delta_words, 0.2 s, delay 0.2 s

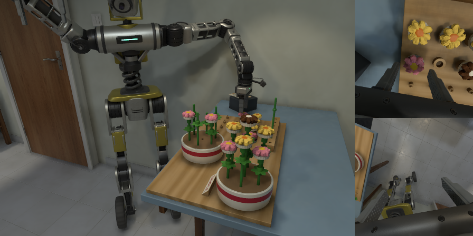R -433 20 886, 0 100 0, -98 0 -20, 110. L 318 486 1217, 0 100 0, -50 0 -86, 59. Base. Camera 572, -2 40 92, 100 4 0

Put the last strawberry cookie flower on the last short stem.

R right 0 L down 29 near 1 tipaway 0 B500500500
